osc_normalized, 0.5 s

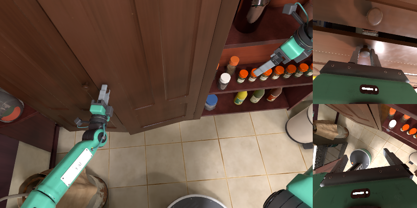R 424 -529 1289, 27 29 -92, 10 -96 -27, 110. L 795 -76 1120, 73 -69 -1, 0 -1 100, 32. Camera 302 -37 1876, 37 -20 -91, -61 -79 -8

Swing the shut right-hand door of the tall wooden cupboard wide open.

[-0.001, -0.002, 0.000, 0.000, 0.000, -0.001, -1.00, -0.737, 0.137, 0.001, -0.004, -0.001, -0.219, 1.00]
